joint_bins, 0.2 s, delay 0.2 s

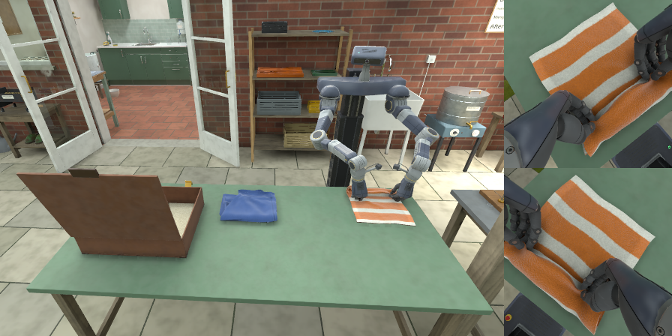R joints 14 68 -67 43 72 -85 24, 563 -83 825, -64 17 -75, 77 15 -63, 0, tips 16 41 123, 23 55 125, 4 54 124, -12 50 122, -28 52 110. L joints 15 71 -76 43 80 -82 23, 564 89 825, -65 -15 -75, -76 17 63, 0, tips 16 -42 123, 22 -56 126, 4 -54 124, -12 -49 121, -28 -53 109. Torso joints 549. Base. Camera 1811 -606 1744, -85 -5 -52, -5 100 -2

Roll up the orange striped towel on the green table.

139 125 120 149 130 127 139 0 128 128 128 128 128 128 128 128 128 128 128 128 128 128 128 139 127 119 149 130 129 139 0 128 128 128 128 128 128 128 128 128 128 128 128 128 128 128 127 128 128 128
